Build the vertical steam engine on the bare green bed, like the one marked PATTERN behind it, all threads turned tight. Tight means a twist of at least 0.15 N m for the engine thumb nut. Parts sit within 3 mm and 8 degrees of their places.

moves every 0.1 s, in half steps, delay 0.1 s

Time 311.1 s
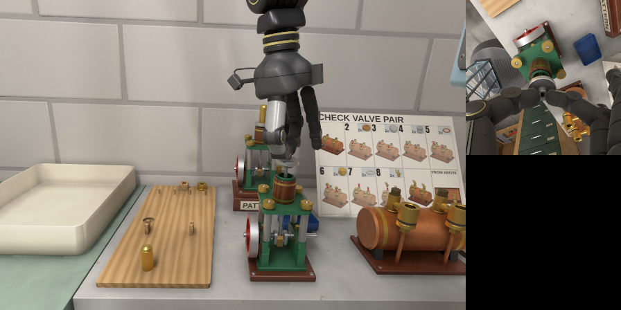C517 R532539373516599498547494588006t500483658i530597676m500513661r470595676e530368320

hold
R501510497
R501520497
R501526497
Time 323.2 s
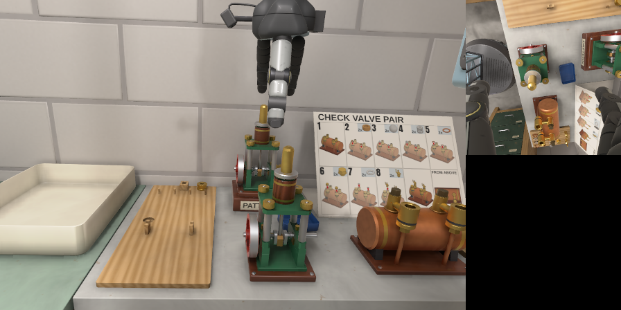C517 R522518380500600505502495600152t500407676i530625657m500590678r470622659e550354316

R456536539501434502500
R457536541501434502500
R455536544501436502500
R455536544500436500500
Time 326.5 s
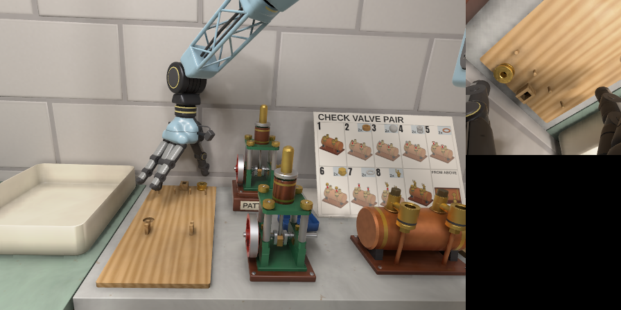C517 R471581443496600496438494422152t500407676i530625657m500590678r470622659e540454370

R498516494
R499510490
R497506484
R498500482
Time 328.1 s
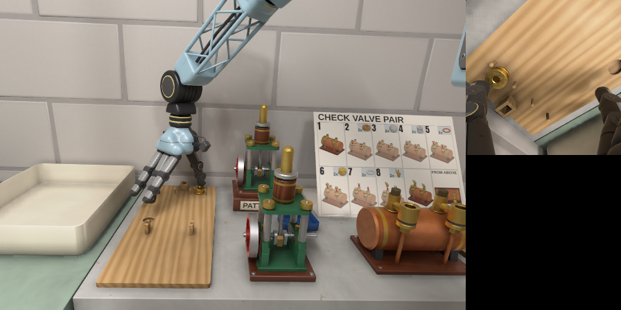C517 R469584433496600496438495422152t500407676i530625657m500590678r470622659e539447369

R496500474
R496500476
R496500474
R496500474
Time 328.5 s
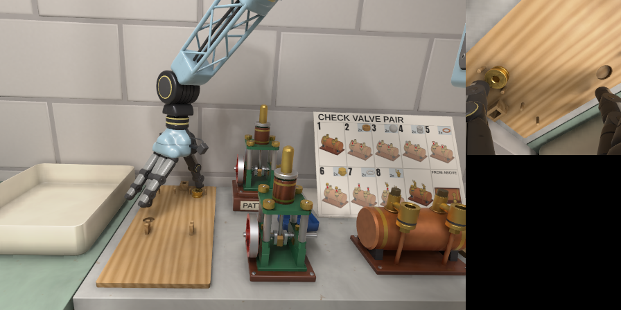C517 R469584427497600496438495422152t500407676i530625657m500590678r470622659e539443369

R496500474
R497500478
R498500486
R500500494
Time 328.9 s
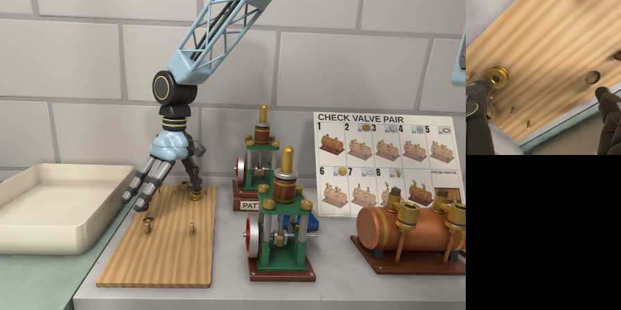C517 R467584422497600496438495422152t500407676i530625657m500590678r470622659e538440368

hold
hold
Rt500501501
hold
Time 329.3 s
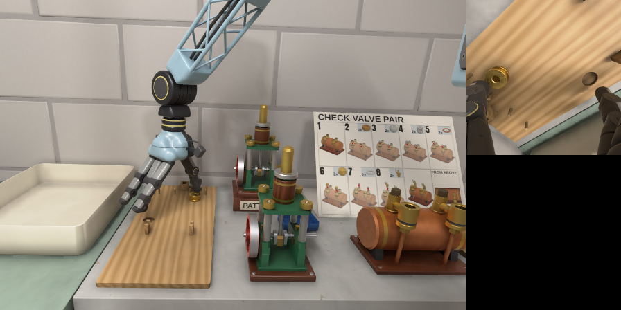C517 R468584422497600496438495422152t500407676i530625657m500590678r470622659e538440368

R500498500
hold
R500498500
R500498500
hold
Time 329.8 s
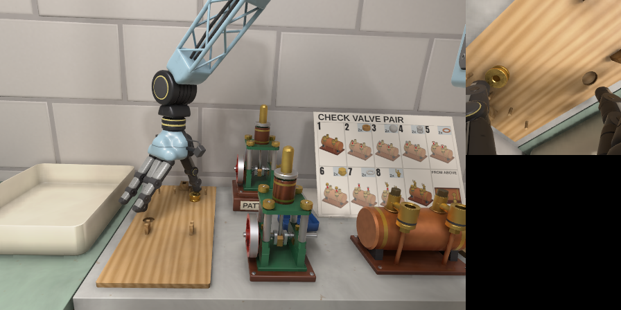C517 R467584422496600496438495422152t500407676i530625657m500590678r470622659e538440368

R502494499t500502500m500499500r500503498
R503478497503502501500t500505500m500495500
R506462494506506504500t500507499m500492500
R515468489509514510500t500509499m500490500
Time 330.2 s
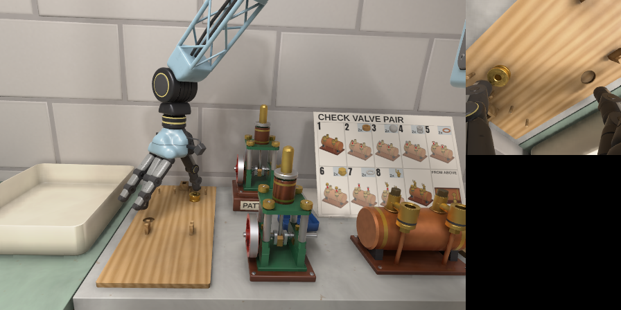C517 R468580422495600498436495423149t500413677i530625657m500585678r470624657e539435368

R525488486513520515500t500510499m500490499
R529502486518522517500t500509500m500490500
R527504491521524519500t500508500m500490500
R525502500520524517500t500506500m500490500
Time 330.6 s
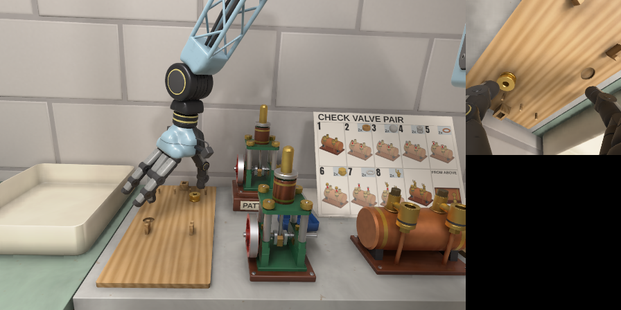C517 R473579420484598512425496434125t500424676i530625657m500572678r470625657e541422365

R525502513519522515500t500506500m500489500
R527504525521522514500t500507500m500489500
R525506532521524514500t500508499m500489500
R522502537521522512500t500508499m500489500
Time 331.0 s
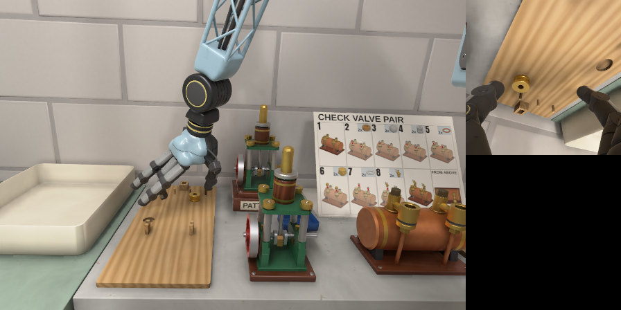C517 R478580425477593529416496447103t500432676i530625657m500558678r470625657e532416359

R521504539520520510500t500508500m500489500
R516504537519516507500t500508500m500489500
R510502526514512504500t500509500m500489500
R504498513509506501500t500510500m500488500
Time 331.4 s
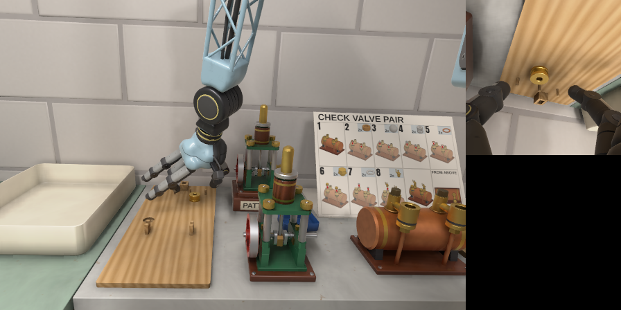C517 R481580432476587542410496457081t500441676i530625657m500545678r470625657e520418352

R504500505t500510500m500488500
Rt500509500m500495500
Rt500510500m500495500
Rt500511500m500496500
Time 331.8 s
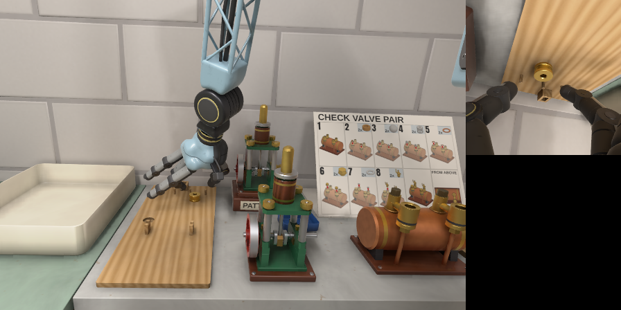C517 R482581433476587544410497457060t500452676i530625657m500535678r470625657e517418350

Rt500511500
Rt500511500
Rt500502499i500499501m500495499r500499501
Rt500501500i500500499m500499500r500501500
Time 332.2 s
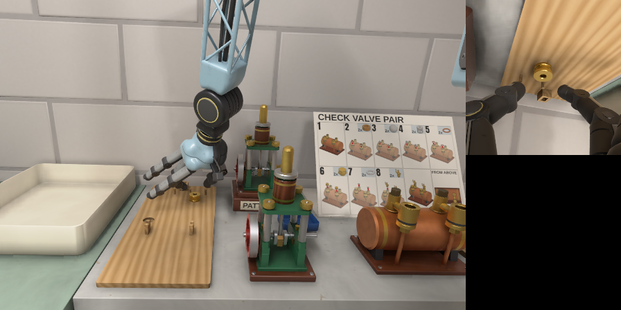C517 R482581433476587544410497457045t500463676i530625657m500531678r470624657e517418350

Rt500503500m500501500
Rt500503500i500500499m500499500r500499501
Rt500501500m500501500r500499501
Rt500502500m500501500
hold
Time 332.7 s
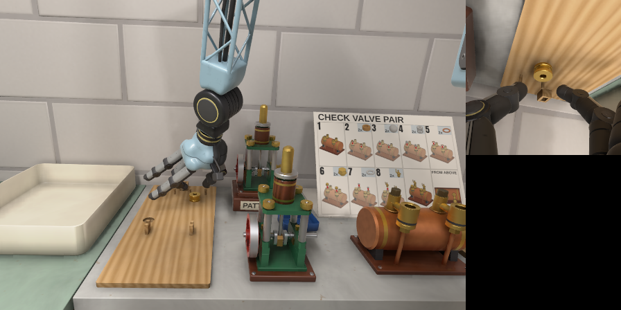C517 R482581433476587544410497457043t500465676i530619662m500531678r470624658e517418350

R501512497i500505496
R501530496i500505495m500499500
R501538496t500504500m500496500
R499532498t500507500m500492500
R500518500t500510500m500490500
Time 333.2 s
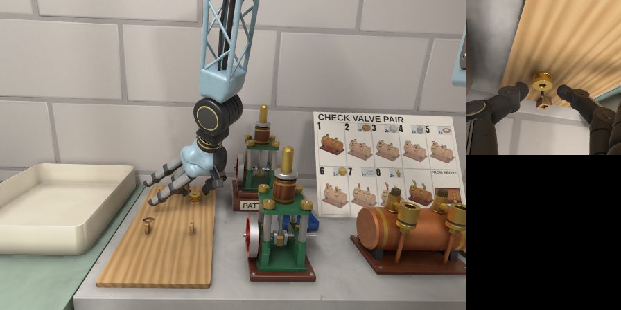C517 R482586432476587544410497457038t500467676i530620661m500529678r470624657e515424351

Rt500511500m500489500
Rt500512500m500494500
Rt500504498i500505496m500493497r500499500
Rt500508496i500501499m500483493r500496503
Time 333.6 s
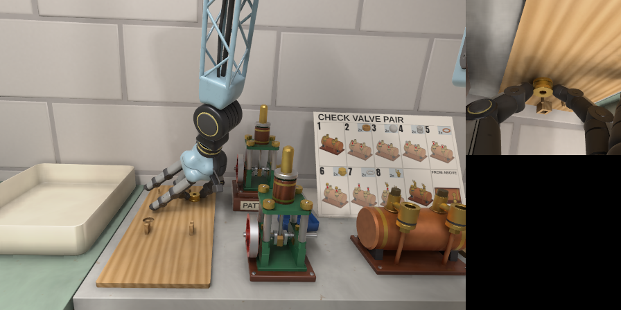C517 R482588432477587544410497457027t500474677i530619662m500524679r470624657e515425351

Rt500513494i500497503m500474489r500493506
Ri500493506m500476490r500492506
Rt500516494i500493505m500476490r500492506
Ri500493505r500492506
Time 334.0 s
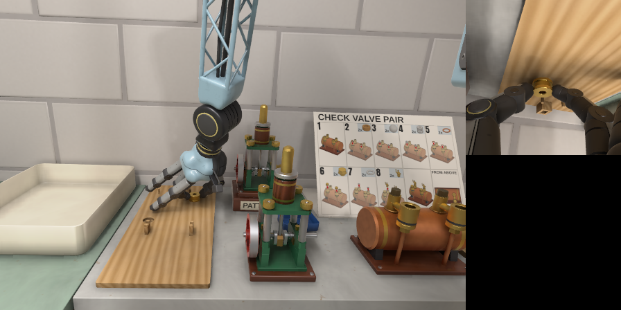C517 R482588432477587544410497457025t500474676i530615665m500522678r470616664e515425351

Rr500492505
Rt500513496i500499500m500478492r500492505
R502474499t500510497m500483494r500492505
R502442499t500511496m500482493r500492505
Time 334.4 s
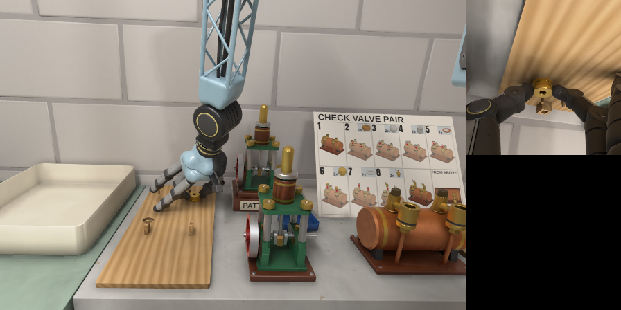C517 R482588432476587544410497457025t500474676i530606671m500522678r470606670e515423351

R502416499500502500500t500513496m500479492r500492504
R506410494498504501500t500512496i500505497m500481493
R521418481490518501500t500513495m500479492r500496502
R545432464479536500500t500515495m500477491r500496501
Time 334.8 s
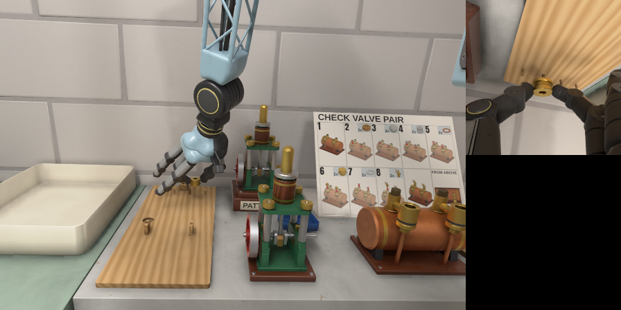C517 R483571431477587544409496460025t500474676i530604673m500522678r470598675e520407348

R562448451471546501500m500476491r500497501
R569462446467552502500m500476490
R571470446467554502500
R571472446466554500500
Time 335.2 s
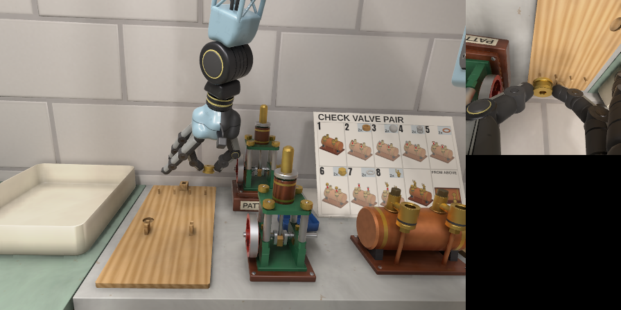C517 R496561421489594532401490494025t500474676i530607671m500522678r470594676e531394347

R572470443466554500500
R575470445465556503500
R575472445465556503500
R573472445465554503500
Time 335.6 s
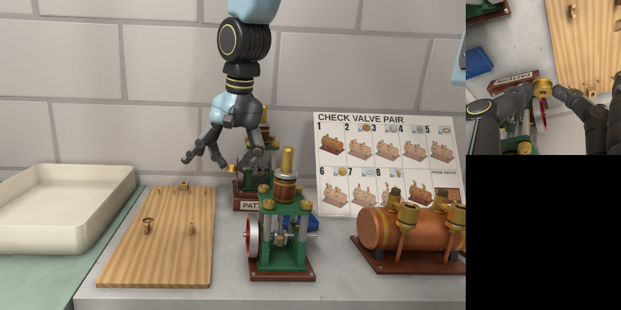C517 R510555409496599512406492534025t500474676i530607671m500522678r470594676e544386348

R574474443470554510500e573468506
R577472444477554520500e586460500
R580472443481556527500e600458497
R580472443482556529500e610460496
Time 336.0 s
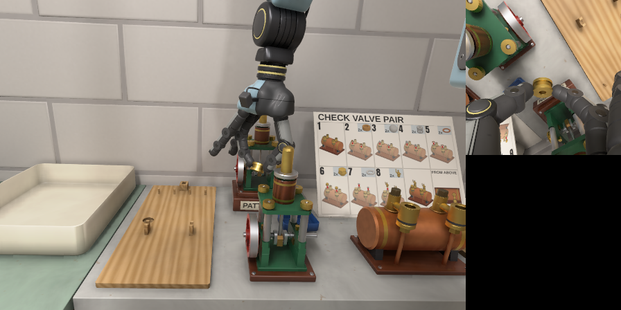C517 R525549397488599497427493568025t500474676i530607671m500522678r470594676e561378348

R578474443482554529500e612466496
R577474444484552528500e611470492
R575474445484552528500e607474487
R575474445484552528500e599478483
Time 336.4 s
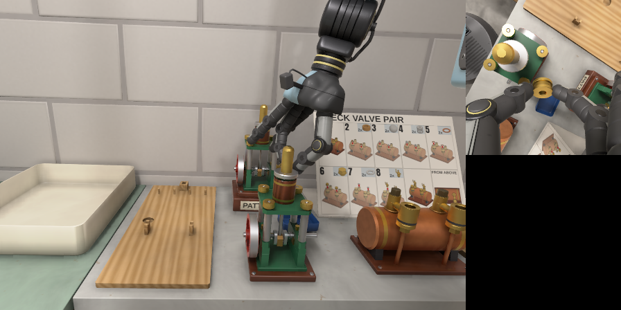C517 R540544385467594495460491591025t500474676i530607671m500522678r470594676e583371345

R573488445484550528500e589490490
R570506448485548526500e581508503
R550538461489536518500e565536527
R526568481495518510500e549562549
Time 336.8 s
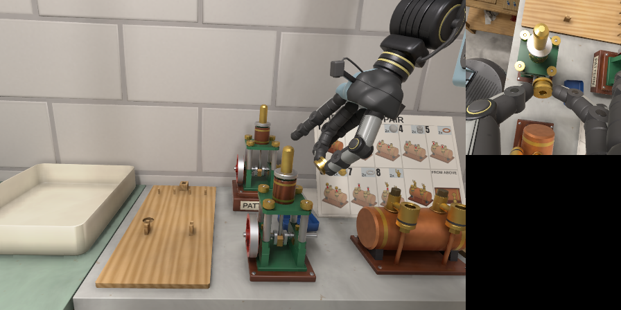C517 R555542374449586501496496600025t500474676i530607671m500522678r470594676e600372346

R506588494497504503500
R500592500498500501500
R502590499
R504588499e530586549
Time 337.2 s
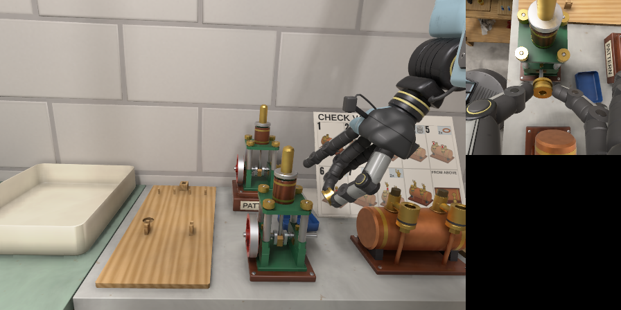C517 R556560373447585501500498600025t500474676i530607671m500522678r470594676e608389358

R500576500e519576540
R500562500e512560530
R502538499
hold
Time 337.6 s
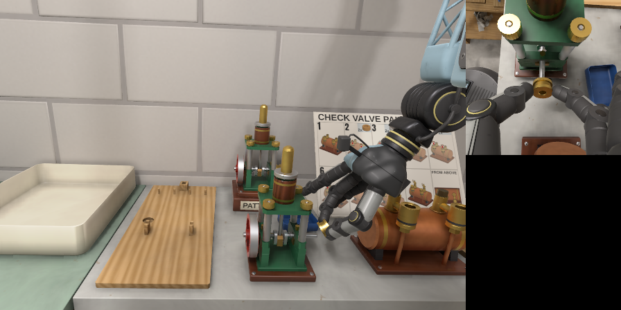C517 R556575373447585501500498600025t500474676i530607671m500522678r470594676e610403365

hold
hold
hold
R497498499
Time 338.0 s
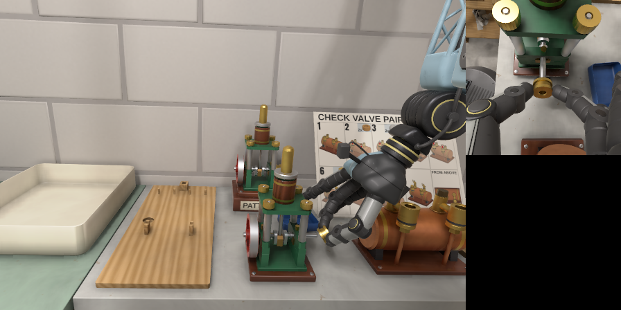C517 R556576373447585502500498600025t500474676i530607671m500522678r470594676e611403365

R493496498500502500500
R489496499
R489496499
R491498499
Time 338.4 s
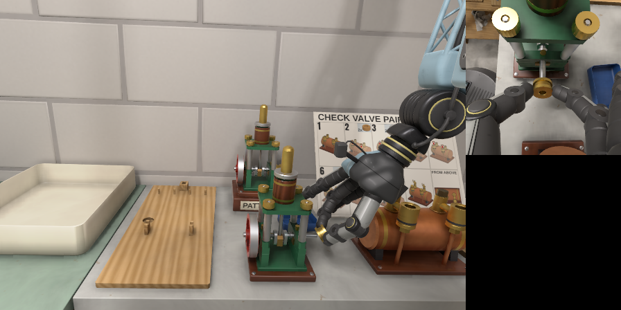C517 R555576373447585502501498600025t500474676i530607671m500522678r470594676e610402365

R491500499
R493504498
R497508499
R500508500
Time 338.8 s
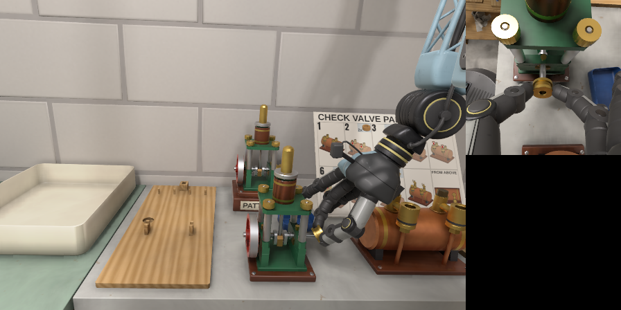C517 R553576373447585502501498600025t500474676i530607671m500522678r470594676e610403365

R498510501
R494508500
R491506499
R494502500
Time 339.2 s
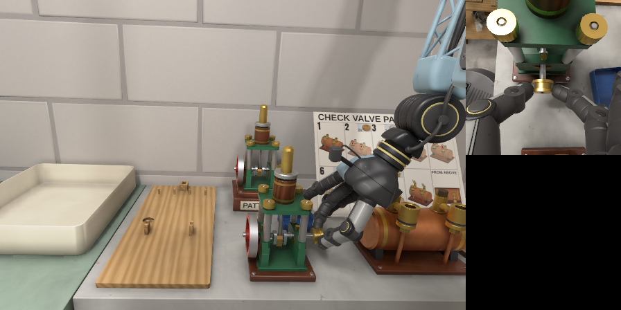C517 R552578373447585502501498600025t500474676i530607671m500522678r470594676e609405366

hold
hold
R500500500
R496500499
R487498500
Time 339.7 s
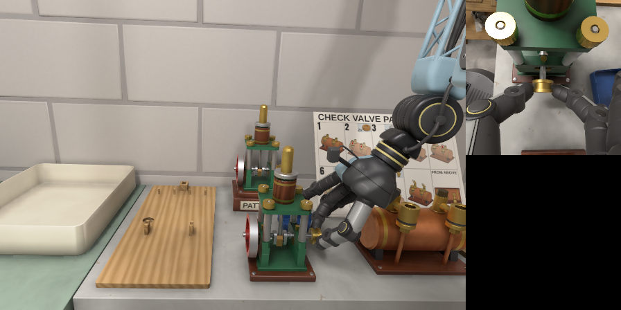C517 R552578373447585502501498600025t500474676i530607671m500522678r470594676e609405366

R481498500
R477498499
R479498499t500509497m500485495
R487498500t500502499m500497499
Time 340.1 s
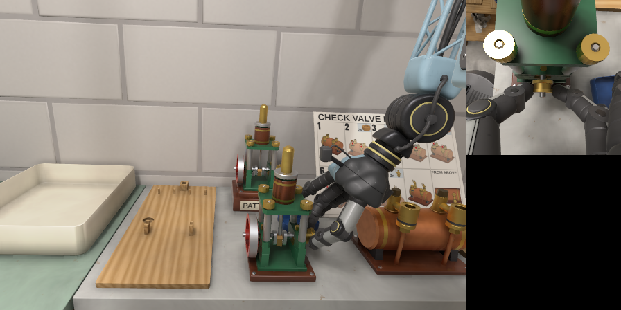C517 R548578373447585502501498600025t500474676i530607671m500522678r470594676e606405367

R494500500t500499500m500501500
hold
Rt500499500
Rt500499500m500500499
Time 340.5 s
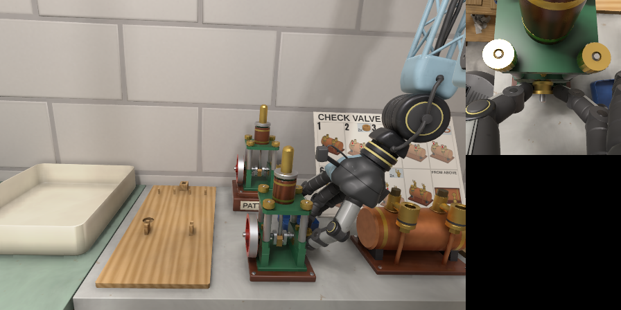C517 R547578373447585502501498600029t500472676i530607671m500524678r470594676e606405367

Rt500496500m500504500
Rt500493500i500508494m500508500r500513493
Rt500494500i500511492r500520489
Rt500498500i500509493m500503500r500520488
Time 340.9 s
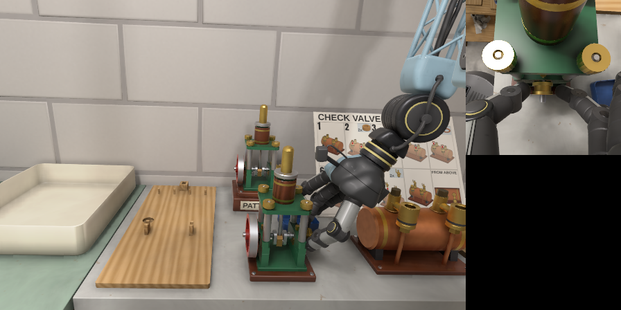C517 R547578373447585502501498600041t500467676i530612668m500531678r470606670e606405367

R500498500i500505496r500517489
Ri500507494r500511492
R500496500i500508493r500507494
Ri500507494r500503497
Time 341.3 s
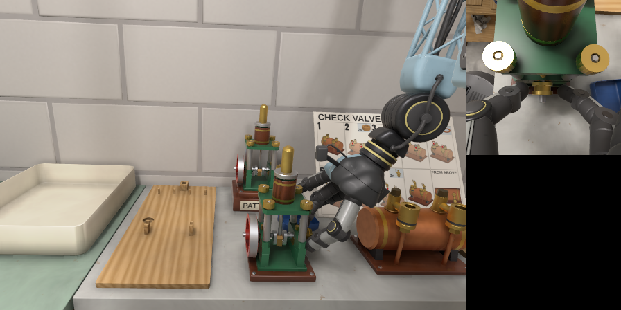C517 R547577373447585502501498600041t500466676i530621660m500531678r470623658e606405367

hold
Rr500505496
R501492497r500505496
R503466497
